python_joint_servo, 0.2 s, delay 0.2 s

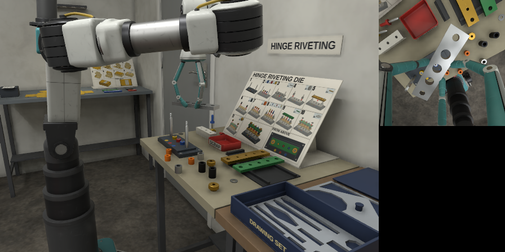R joints 101 42 -81 114 -81 100 43, 426 -97 176, 1 0 -100, -86 -51 -1, 42, tips 0 -34 199, 20 13 198, -21 13 198. Torso joints 279. Base. Camera 28 -931 356, 40 88 -27, 91 -42 0
arm.servo_j([1.767, 0.736, -1.411, 1.998, -1.420, 1.748, 0.743])
arm.gripper.move(0.042)
arm.move_thumb(0.000, -0.034, 0.199)
arm.move_index(0.020, 0.013, 0.198)
arm.move_middle(-0.021, 0.013, 0.198)
torso.move(0.279)
base.move(0.000, 0.000, 0.000)

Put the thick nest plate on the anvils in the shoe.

arm.servo_j([1.792, 0.561, -1.435, 2.015, -1.400, 1.706, 1.298])
arm.gripper.move(0.027)
arm.move_thumb(0.000, -0.016, 0.195)
arm.move_index(0.018, -0.001, 0.196)
arm.move_middle(-0.019, -0.001, 0.196)
